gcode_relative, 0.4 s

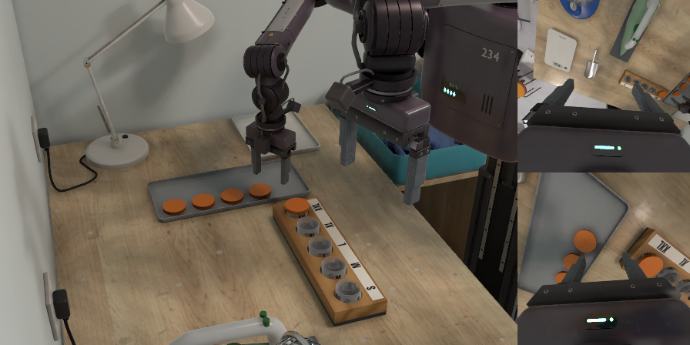R 306 -394 886, 0 0 -100, -32 95 0, 68. L 557 178 1270, 0 0 -100, 0 -100 0, 110. Base. Camera 1148 723 1774, -49 -68 -53, -81 59 -1

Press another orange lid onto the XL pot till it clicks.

T1 G91 G1 X-1.9 Y-42.2 Z-33.2 A0.0 B0.0 C5.8 S68.3
T2 G91 G1 X0.0 Y0.4 Z-0.1
